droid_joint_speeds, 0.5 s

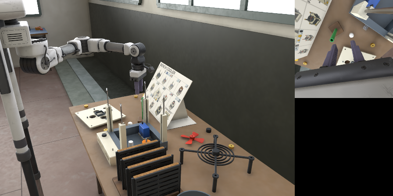R joints -48 91 89 106 88 90 -11, 726 -46 206, 0 0 -100, -73 -68 0, 35. Torso joints 687. Base. Camera 231 -1260 725, 38 84 -40, 91 -42 -2

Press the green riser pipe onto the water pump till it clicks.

[0.00, -0.04, 0.04, -0.17, 0.05, -0.03, 0.16, 0.71, -0.002, 0.000, 0.000, 0.000]
